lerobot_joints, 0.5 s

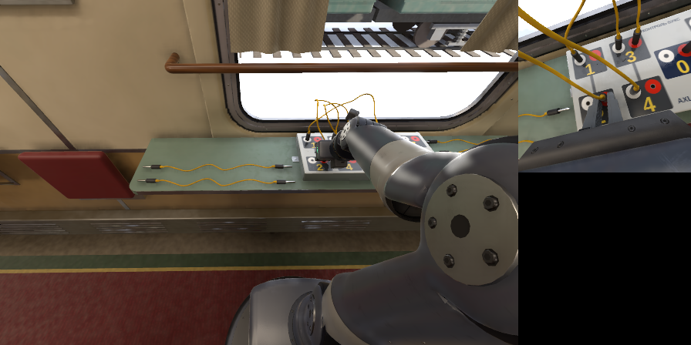R joints 11 4 111 13 31 -21, 470 -51 63, 57 1 -82, 2 -100 0, 13. Torso joints 299. Base. Head 0 50. Camera 18 153 521, 65 0 -76, 0 -100 0
{"j1.pos": 10.7, "j2.pos": 4.4, "j3.pos": 111.3, "j4.pos": 13.2, "j5.pos": 30.8, "j6.pos": -21.1, "grip.pos": 12, "t1.pos": 299.0, "forward.pos": 0.0, "left.pos": 0.0, "turn_left.pos": 0.0, "pan.pos": 0.0, "tilt.pos": 49.6}

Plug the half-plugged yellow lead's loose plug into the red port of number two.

{"j1.pos": 10.8, "j2.pos": 4.1, "j3.pos": 111.1, "j4.pos": 13.4, "j5.pos": 31.0, "j6.pos": -21.2, "grip.pos": 25, "t1.pos": 299.4, "forward.pos": 0.0, "left.pos": 0.0, "turn_left.pos": 0.0, "pan.pos": 0.0, "tilt.pos": 49.6}
